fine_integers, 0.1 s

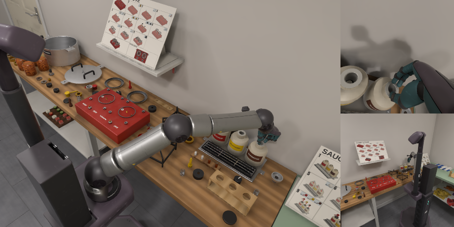R 680 -401 149, 0 0 -100, 97 -26 0, 18, tips 15 31 124, 24 63 125, 7 63 125, -10 41 58, -22 41 53. Base. Camera -200 -519 942, 60 46 -65, 64 -77 5
68026,-40069,14905,-24917,-19096,-3,1762,1533,3064,12428,2412,6348,12540,653,6303,12453,-975,4091,5836,-2206,4139,5283,0,0,0

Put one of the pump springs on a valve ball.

68021,-40077,14906,-24917,-19095,-3,1985,1547,2984,12426,2412,6342,12547,653,6458,12557,-975,4078,6281,-2103,3927,5812,0,1,0
